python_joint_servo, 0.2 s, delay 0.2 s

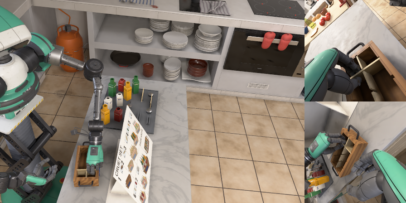R joints -49 66 21 125 119 -38 52, 323 -194 139, -2 100 -7, 68 -4 -74, 30, tips 15 24 125, 21 70 125, 4 69 125, -12 70 122, -28 72 109. L joints 76 20 -99 83 79 -32 -3, 473 -101 49, 3 -8 -100, -37 93 -8, 0, tips 15 -39 123, 24 -53 125, 6 -52 125, -10 -43 56, -22 -42 50. Torso joints 353. Base. Camera 917 -818 1232, -19 73 -66, 94 32 9
right.servo_j([-0.862, 1.151, 0.375, 2.183, 2.086, -0.658, 0.909])
right.gripper.move(0.030)
right.move_thumb(0.015, 0.024, 0.125)
right.move_index(0.021, 0.070, 0.125)
right.move_middle(0.004, 0.069, 0.125)
right.move_ring(-0.012, 0.070, 0.122)
right.move_little(-0.028, 0.072, 0.109)
left.servo_j([1.321, 0.347, -1.730, 1.453, 1.371, -0.563, -0.060])
left.gripper.move(0.000)
left.move_thumb(0.015, -0.039, 0.123)
left.move_index(0.024, -0.053, 0.125)
left.move_middle(0.006, -0.052, 0.125)
left.move_ring(-0.010, -0.043, 0.056)
left.move_little(-0.022, -0.042, 0.050)
torso.move(0.353)
base.move(0.000, 0.000, 0.000)

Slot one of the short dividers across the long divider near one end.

right.move_thumb(0.015, 0.024, 0.124)
right.move_little(-0.028, 0.071, 0.109)
left.servo_j([1.323, 0.348, -1.728, 1.455, 1.371, -0.566, -0.058])
left.gripper.move(0.001)
left.move_thumb(0.015, -0.038, 0.123)
left.move_index(0.023, -0.055, 0.125)
left.move_middle(0.006, -0.054, 0.125)
left.move_ring(-0.011, -0.043, 0.056)
left.move_little(-0.021, -0.042, 0.050)
